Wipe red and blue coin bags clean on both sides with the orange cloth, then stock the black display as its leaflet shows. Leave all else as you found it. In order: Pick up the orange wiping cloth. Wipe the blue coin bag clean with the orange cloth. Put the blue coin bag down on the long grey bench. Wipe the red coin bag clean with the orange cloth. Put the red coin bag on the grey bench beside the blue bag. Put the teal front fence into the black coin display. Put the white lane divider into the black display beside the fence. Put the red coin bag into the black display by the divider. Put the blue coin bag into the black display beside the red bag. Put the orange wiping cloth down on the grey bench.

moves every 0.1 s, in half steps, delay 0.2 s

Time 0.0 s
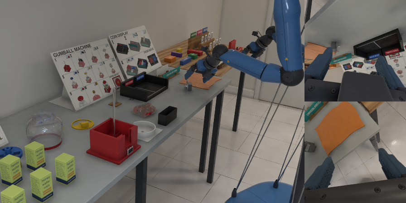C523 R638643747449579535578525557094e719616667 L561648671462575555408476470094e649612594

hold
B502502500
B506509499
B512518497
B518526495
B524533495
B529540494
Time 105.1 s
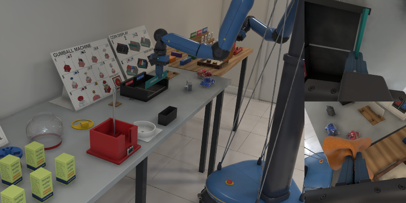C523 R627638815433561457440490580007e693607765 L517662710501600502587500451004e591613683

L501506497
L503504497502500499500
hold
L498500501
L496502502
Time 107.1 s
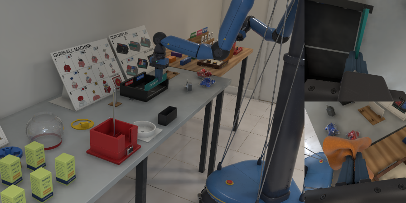C523 R627637815433561457440490580007e693607765 L517667710501600500587500451004e591613683

hold
hold
hold
L500504500
L500512500
L500520500
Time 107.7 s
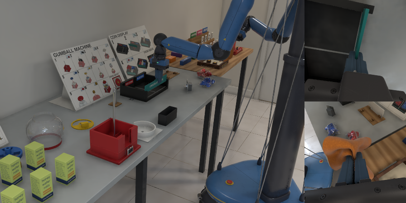C523 R627637815433561457440490580007e693607765 L517668710500600500587500451004e592613683

L500526500
L502528499498500501500
L502522499
L500514500
L500508500
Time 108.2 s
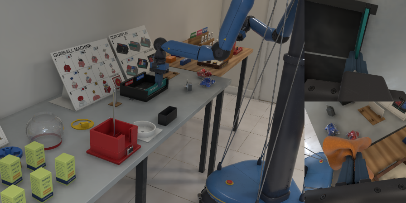C523 R627638815433561457441490580007e693607765 L517675710500600499587500451004e592613683

hold
hold
L499502498500500500531
hold
hold
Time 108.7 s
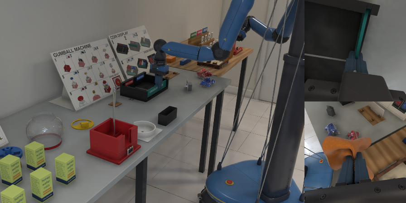C523 R627638815433561457441490580007e693607765 L517676710500600500587500451004e592613683

hold
hold
hold
L503496501
L503492501
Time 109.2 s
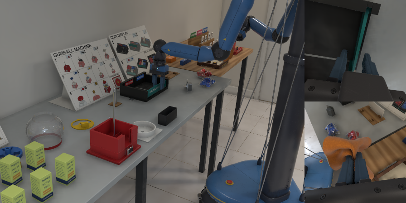C523 R627638815433561457440490580007e693607765 L517676710500600500587500451035e592613683

L500486500
L499470498
L499454498
L500446500
L500446500
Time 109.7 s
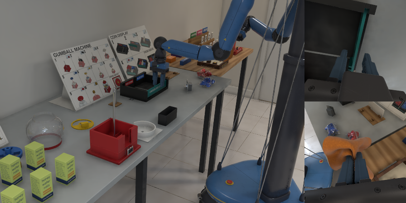C523 R627638815433561457440490580007e693607765 L517670710500600500587500451035e592613682

L500458500
L502474499
L502488499
L500496500
hold
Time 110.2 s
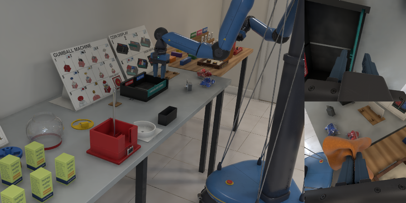C523 R627638815433561457440490580007e693607765 L517660710500600500587500451035e592613683

hold
L499494518502502499500
L495488541506502498500
L494486574508504494500
R500500500 L492484601512508493500
L494488617514508492500
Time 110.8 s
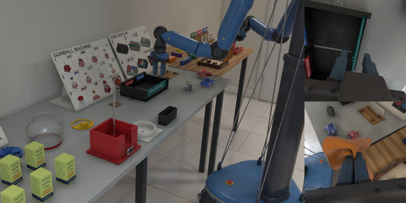C523 R627637815433561457440490580007e693607765 L517658716501600502587500450035e588612686

L500494626514506492500
L503498628516504491500
L505500628516502491500
L509502626516498491500
L513506626517496493500
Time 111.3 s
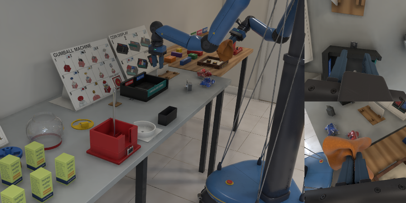C523 R627638815433561457441490580007e693607765 L516657750510598515583500445035e576604700

L517510619515494494500
L518512607514492492500
L516512580510492494500
L511510552507494497500
L505504524
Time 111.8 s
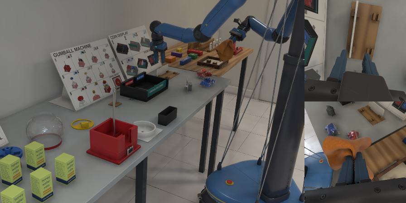C523 R627638815433561457441490580007e693607765 L521659782516595527586500449035e570595714

hold
hold
L500500500500498500500
hold
hold
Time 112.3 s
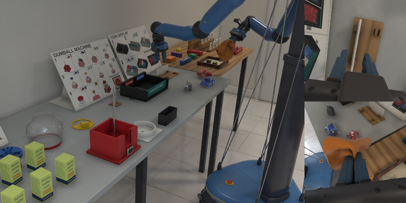C523 R627638815433561457440490580007e693607765 L522660786517594530587500451035e570594715

L502510499
L504520498500498500500
L504532498500496500500
L504542498
L504542498
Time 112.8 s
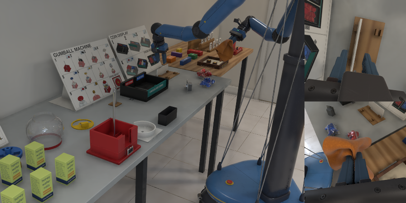C523 R627638815433561457441490580007e693607765 L522663787516594530588500452035e570594715

L503536501500498500500
L501526502
L500516500
L499508498
hold
